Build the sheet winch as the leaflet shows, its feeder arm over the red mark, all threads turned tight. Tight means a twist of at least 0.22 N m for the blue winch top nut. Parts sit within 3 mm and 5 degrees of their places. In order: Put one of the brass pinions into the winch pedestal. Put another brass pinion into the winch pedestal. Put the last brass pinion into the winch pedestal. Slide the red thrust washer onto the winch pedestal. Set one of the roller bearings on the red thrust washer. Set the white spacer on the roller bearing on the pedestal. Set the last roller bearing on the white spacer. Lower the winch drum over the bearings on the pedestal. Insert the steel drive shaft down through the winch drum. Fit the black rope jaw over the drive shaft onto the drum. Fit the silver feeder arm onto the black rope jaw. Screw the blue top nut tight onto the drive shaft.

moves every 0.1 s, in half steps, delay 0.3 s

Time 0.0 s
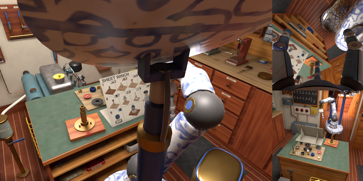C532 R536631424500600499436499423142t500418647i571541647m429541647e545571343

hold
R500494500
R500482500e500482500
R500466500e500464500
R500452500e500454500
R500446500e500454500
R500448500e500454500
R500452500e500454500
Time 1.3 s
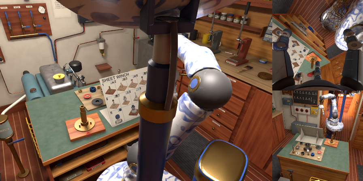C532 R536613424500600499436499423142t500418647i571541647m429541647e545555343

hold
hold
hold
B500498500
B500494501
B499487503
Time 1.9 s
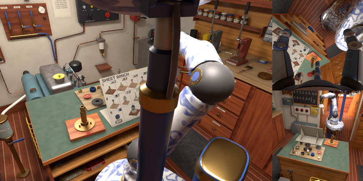C532 R536612424500600499436499423142t500418647i571541647m429541647e545551343

B499480504
B498473505
B498467506
B498462507
B498457508
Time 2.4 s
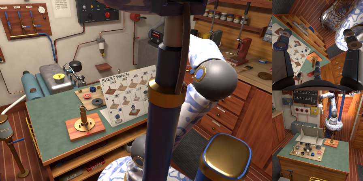C532 R539611428500600499437499423142t500418647i571541647m429541647e548551347

B498453508
B498451509
B498449510
B498449510
B498449509
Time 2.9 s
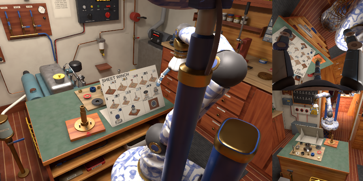C532 R552611445500600499439499421142t500418647i571541647m429541647e562551363

B497450509
B497452509
B498455508
B498459507
B498465507
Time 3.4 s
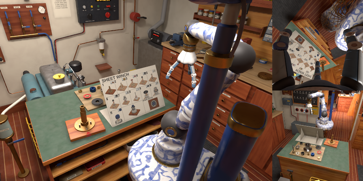C532 R566612465500600499442499419142t500418647i571541647m429541647e578551384

B499471506
B499477504
B499483503
B499490502
hold
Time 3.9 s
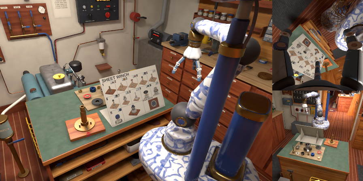C532 R575612480500600499444499417142t500418647i571541647m429541647e591551400

R496498498 B498496501
B496491502
B493484503
B490479504
B487475506
